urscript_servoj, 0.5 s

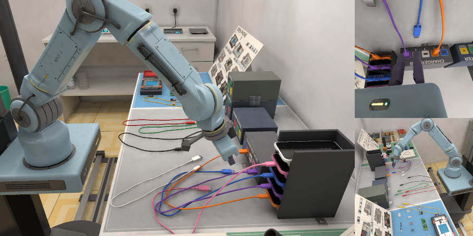R joints 24 36 6 101 16 26 -56, 628 -160 75, 42 7 -90, -19 98 -1, 19. Torso joints 489. Base. Camera 461 -761 532, 4 87 -48, 100 -4 0
servoj([0.4185, 0.6234, 0.1088, 1.7663, 0.2748, 0.4564, -0.9806])
rq_move(189)
set_torso([0.489])
set_base([0.000, 0.000, 0.0000])

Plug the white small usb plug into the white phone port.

servoj([0.6911, 0.5728, 0.3895, 1.9664, 0.2437, 0.4523, -1.3626])
set_base([0.000, 0.000, 0.0001])
